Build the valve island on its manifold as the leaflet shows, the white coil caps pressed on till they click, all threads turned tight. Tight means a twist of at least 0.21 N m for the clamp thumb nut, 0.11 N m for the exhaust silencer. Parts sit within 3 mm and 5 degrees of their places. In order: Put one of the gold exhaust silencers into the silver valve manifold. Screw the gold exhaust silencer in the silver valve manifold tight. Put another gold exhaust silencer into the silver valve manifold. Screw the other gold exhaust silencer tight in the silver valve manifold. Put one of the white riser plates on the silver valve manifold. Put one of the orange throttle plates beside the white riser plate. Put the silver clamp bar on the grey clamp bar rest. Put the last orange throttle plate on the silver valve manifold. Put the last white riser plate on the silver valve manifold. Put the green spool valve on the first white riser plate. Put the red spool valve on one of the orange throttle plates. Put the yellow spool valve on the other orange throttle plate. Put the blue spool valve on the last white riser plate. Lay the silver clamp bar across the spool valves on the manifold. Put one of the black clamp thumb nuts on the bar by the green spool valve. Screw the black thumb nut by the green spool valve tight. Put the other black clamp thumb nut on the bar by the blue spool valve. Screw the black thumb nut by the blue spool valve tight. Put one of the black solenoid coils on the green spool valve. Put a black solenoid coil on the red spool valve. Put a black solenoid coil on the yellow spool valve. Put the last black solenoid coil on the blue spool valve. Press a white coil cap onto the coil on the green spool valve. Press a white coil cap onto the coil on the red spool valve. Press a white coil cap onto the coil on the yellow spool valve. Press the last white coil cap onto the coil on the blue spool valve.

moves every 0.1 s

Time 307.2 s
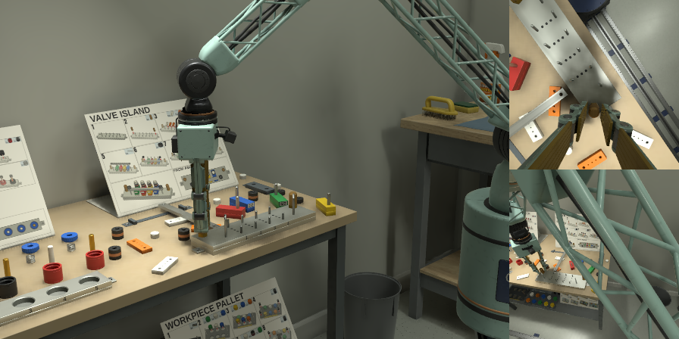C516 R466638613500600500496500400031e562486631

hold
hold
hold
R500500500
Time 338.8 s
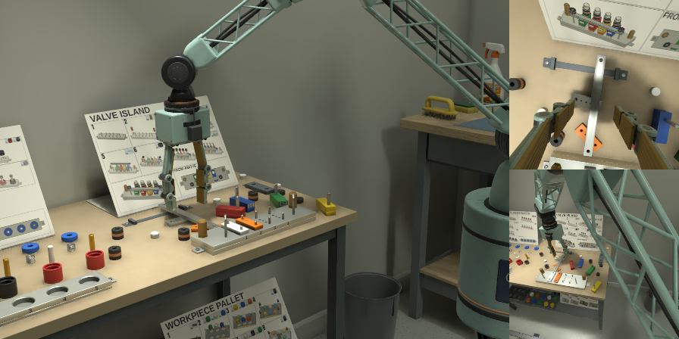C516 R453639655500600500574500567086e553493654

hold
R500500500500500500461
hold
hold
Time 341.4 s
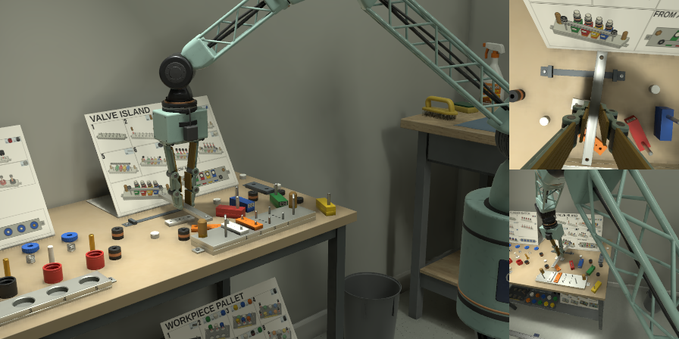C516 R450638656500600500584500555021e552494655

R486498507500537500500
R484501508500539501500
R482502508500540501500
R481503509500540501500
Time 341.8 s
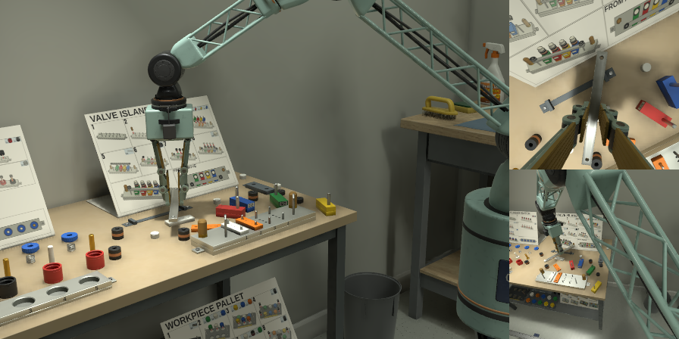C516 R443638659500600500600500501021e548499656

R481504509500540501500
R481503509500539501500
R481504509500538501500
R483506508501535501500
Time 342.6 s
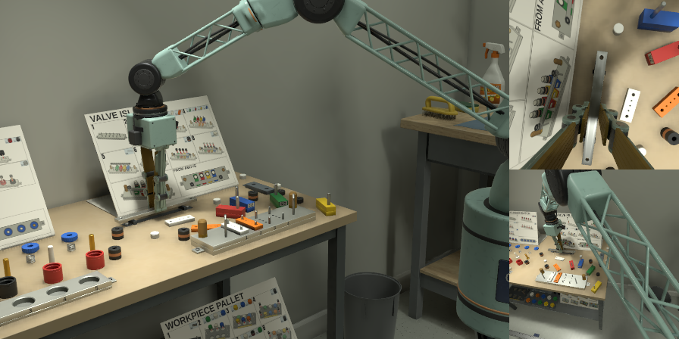C516 R431644665501600500566499424021e539512659

R500503500
hold
hold
R500500500500500500540
R500500500500500500540
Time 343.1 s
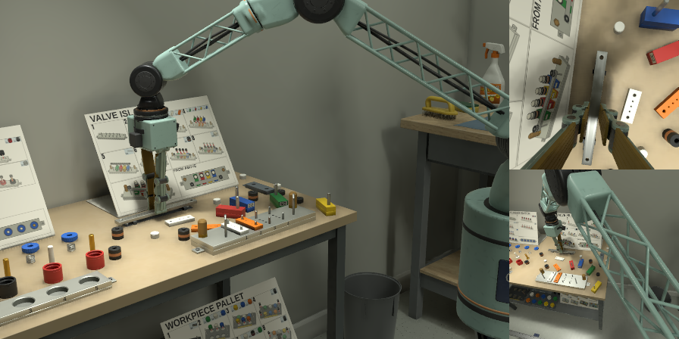C516 R431645665500600500566500425021e539512659

R500500500500500500540
R500499500500500500540
R500500500500500500540
R500500500500500500540
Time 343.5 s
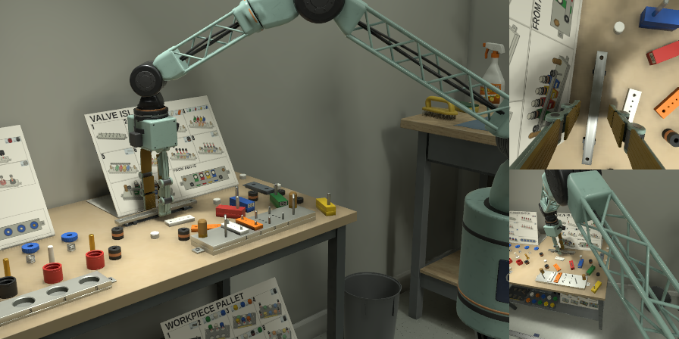C516 R431645665500600500566500425069e539512659

R500500500500500500531
hold
R500500500
hold
R500497500
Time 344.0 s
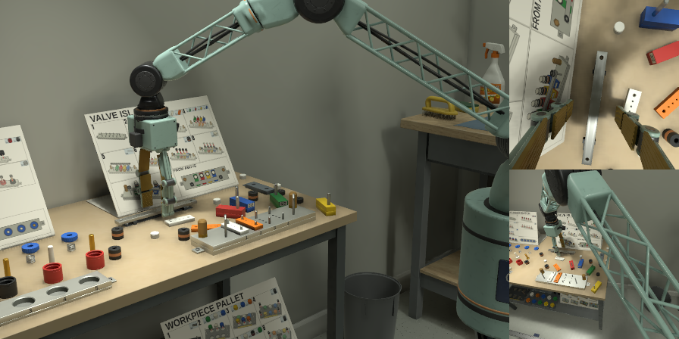C516 R431645665500600500566500425092e539512659

R501491499
R507487495500496500500
R517488487500488500500
R528493479500479500500
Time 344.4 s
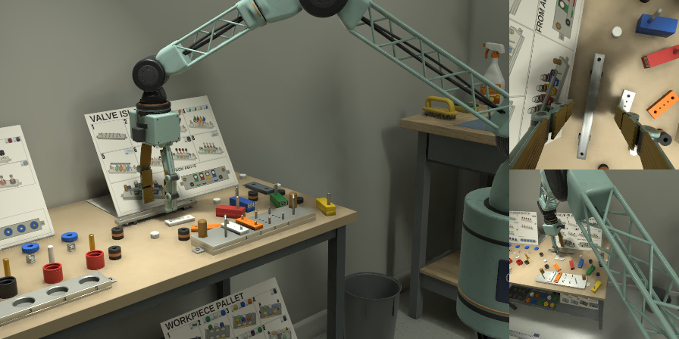C516 R434641662500600500571500430092e542507658

R537498471500472500500
R543501468500468499500
R545502466500467499500
R543502468500469499500
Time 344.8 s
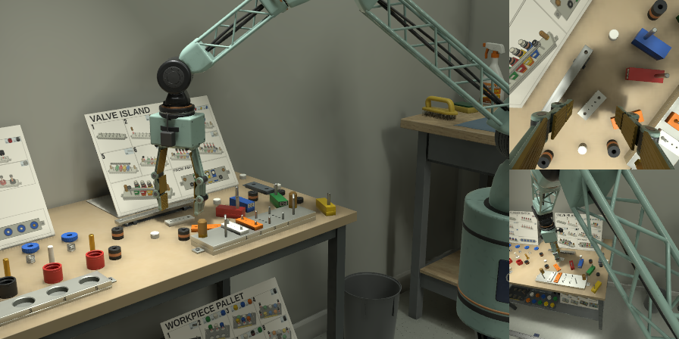C516 R451641649498600500595502468092e553494651

R540501470500472498500
R532501476500477498500
R522501483500484498500
R512501491499491498500
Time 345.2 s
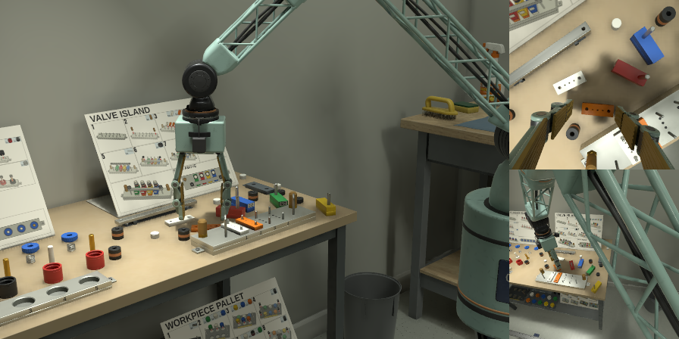C516 R464642640498600501600502499092e561485645

R504501497
hold
hold
hold
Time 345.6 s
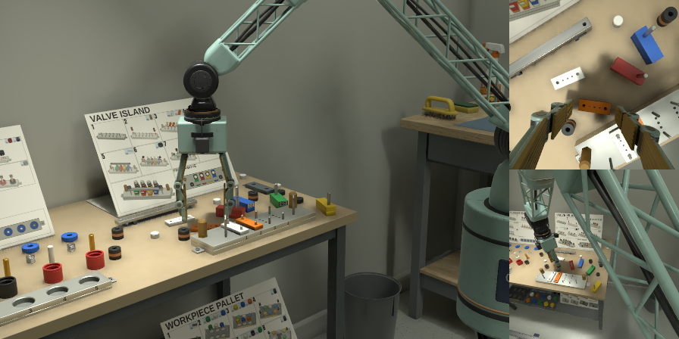C516 R466642638499600500600501505092e561486645

R501502500500501499500
R501504500
R500508500
R500510500
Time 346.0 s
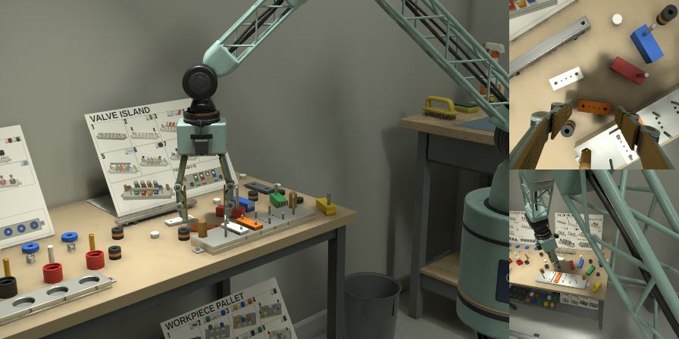C516 R466643638500600500600500504092e559487645

R500510500
R500509500
R500507500
R500505500
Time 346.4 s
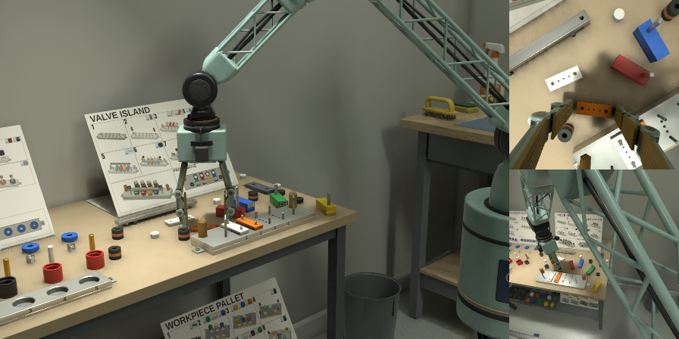C516 R466647638500600500600500504092e558488645

hold
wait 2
R500500500500500500460
R500500500500500500460
R500500500500500500460
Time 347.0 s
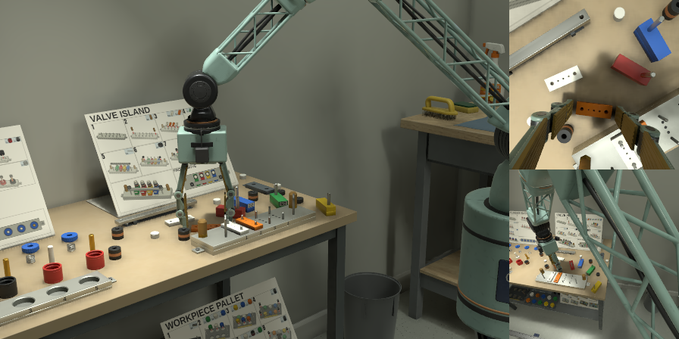C516 R466648638500600500600500504089e558489645

R500500500500500500460
R500500500500500500460
R500500500500500500490
R500496500500500500490
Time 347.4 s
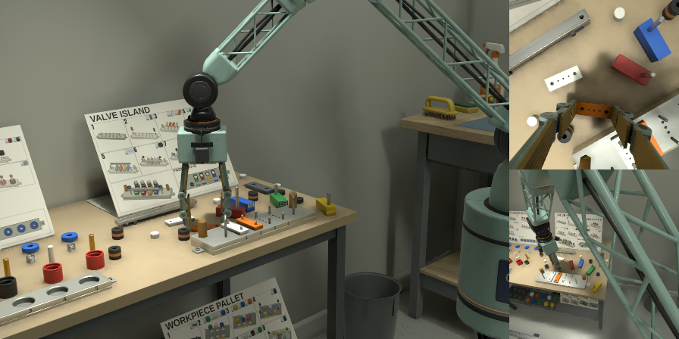C516 R466648638500600500600500504075e558488645

R500488500500500500490
R505476500500501500500
R514465500500503499500
R525467499500512499500
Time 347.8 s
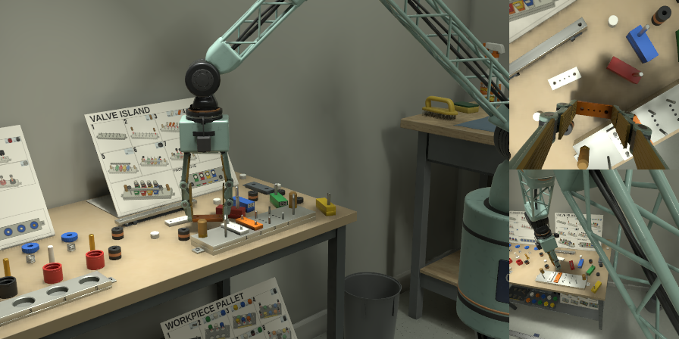C516 R469639638500600500600500502075e563483645

R534479499500527499500
R543493499500536499500
R551498498500539498500
R553499498500538498500
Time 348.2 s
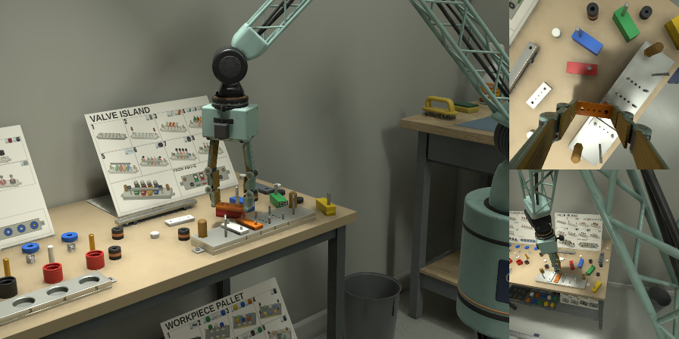C516 R486633638499600500590501456075e576472645

R550500498500536498500
R538502499500528498500
R522505499500515497500
R508507499
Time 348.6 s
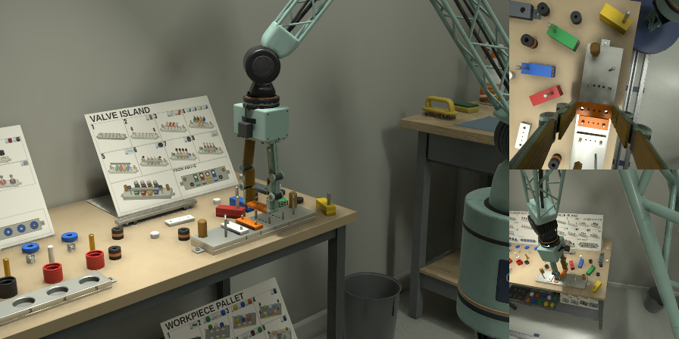C516 R502634638498600500566501424075e586465645

hold
R500501500
hold
hold
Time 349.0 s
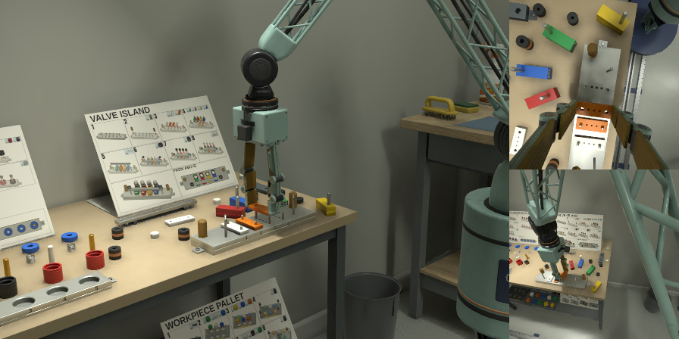C516 R502635637501600500565500424075e584467645

R500501500500500501500
hold
R501502500500500501500
R501504500
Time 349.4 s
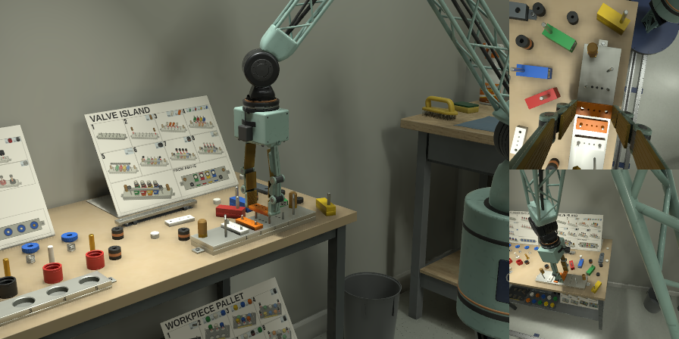C516 R503636637500600500565500424075e585466645

R500505500
R500506500
R500506500
R500506500
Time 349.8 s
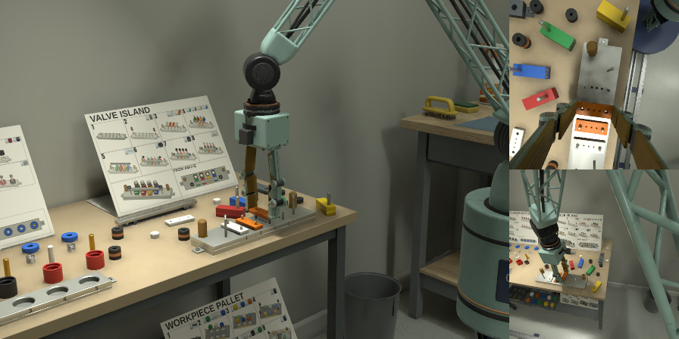C516 R503638637499600500565500424075e583467645

R500506500
R500505500
R500505500
R500505500
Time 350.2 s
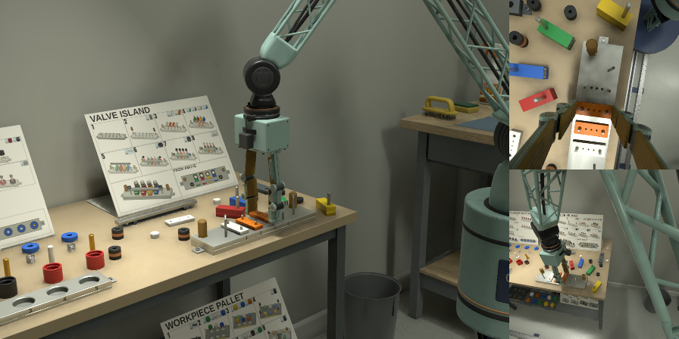C516 R503640637500600500565500424075e582468644

R500505500
R500503500
R500502500
hold
hold
R500500500
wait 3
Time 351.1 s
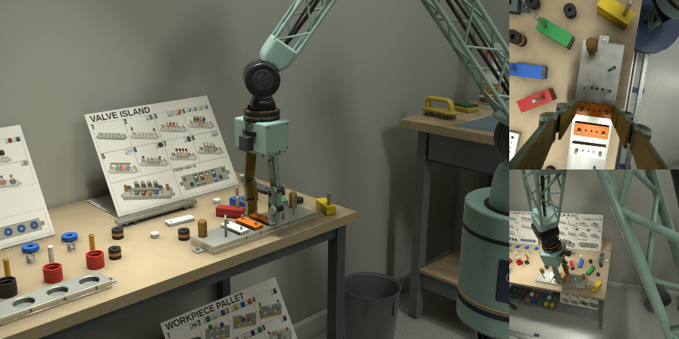C516 R503642637500600500565500424075e581469644

R500500500500500500517
hold
hold
hold
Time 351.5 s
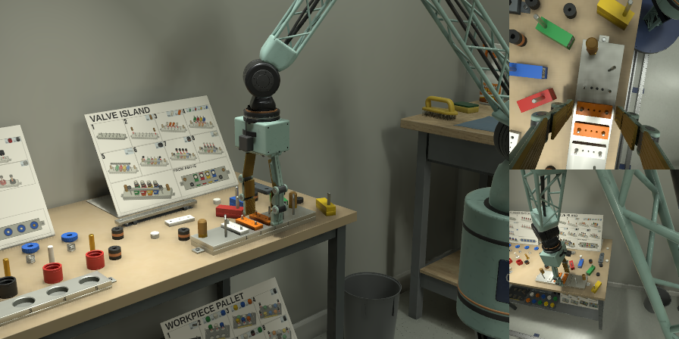C516 R503642637500600500565500424092e581469644

hold
hold
R500497500
R499490500
R494484502500497500500
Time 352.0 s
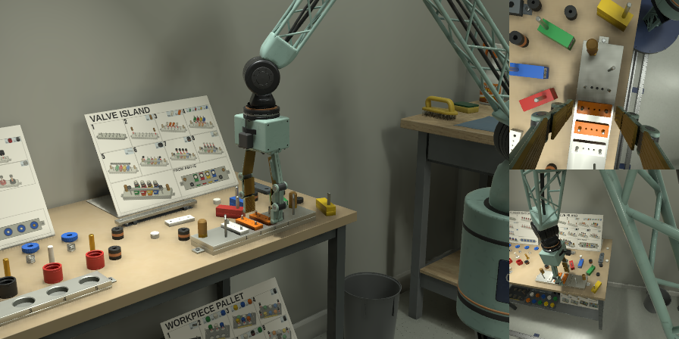C516 R502639637499600500566500425092e582468644

R484481505500489500500
R472485508500480500500
R460493510500470500500
R452500513500463500500
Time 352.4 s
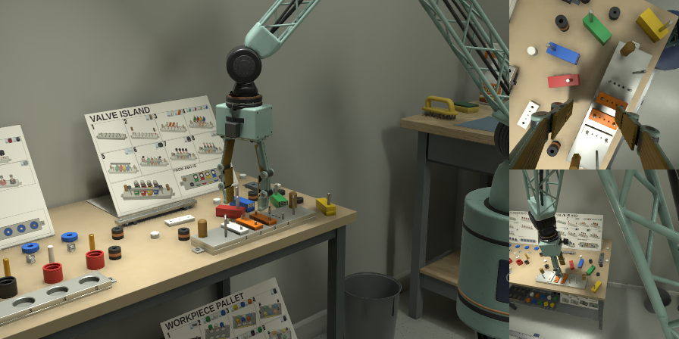C516 R489634641500600500587500451092e579470646

R448503515500460500500
R447503515500461501500
R446504514501461501500
R446504515501460502500
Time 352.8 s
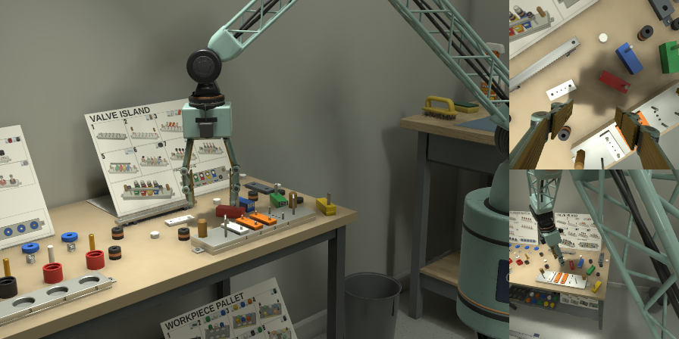C516 R467635647502600500600498508092e565481649

R446504515500460502500
R452505514500464502500
R463512510500472502500
R476516506500482503500
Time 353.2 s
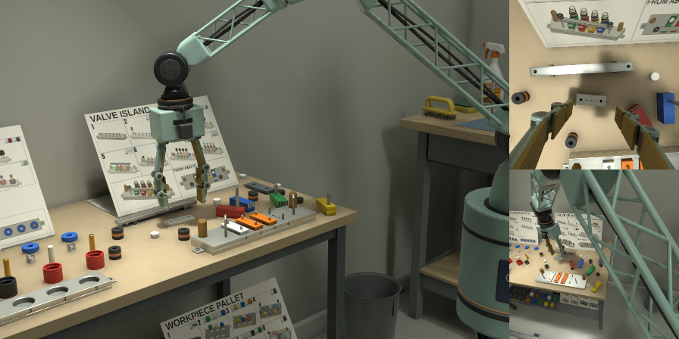C516 R449638652502600499585498553092e552495652

R488516504501492503500
R496512502
hold
hold
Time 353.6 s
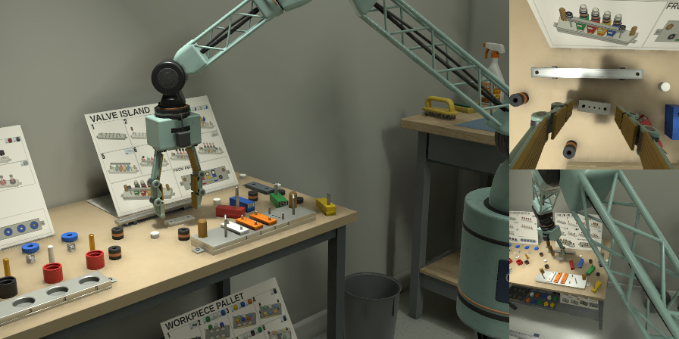C516 R447642652501600500583499556092e549498652

hold
R501506500
R501513500
R501516500
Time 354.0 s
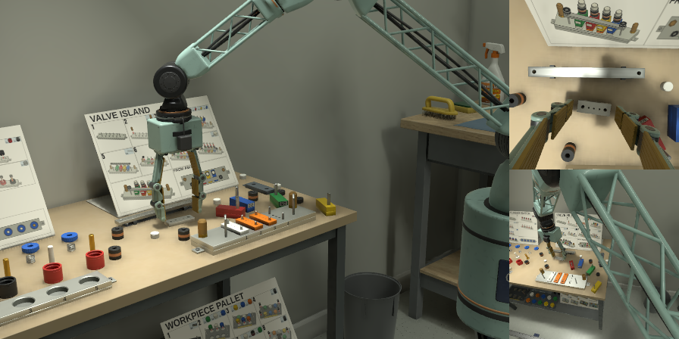C516 R448645652500600500583500556092e549498652

R500513500
R500507500
hold
hold
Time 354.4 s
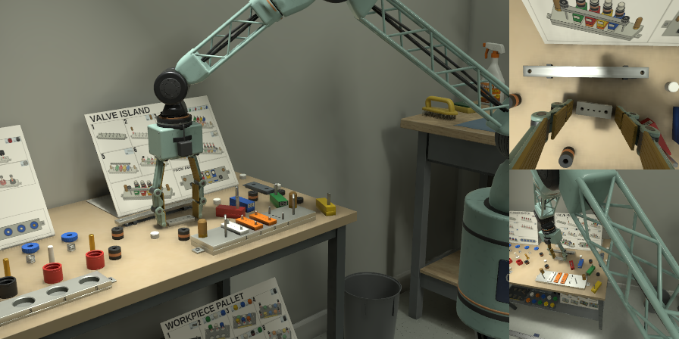C516 R448648652500600500583500556092e547500652

hold
R500500500499500500460
R500500500499500500460
R500500500500500500460
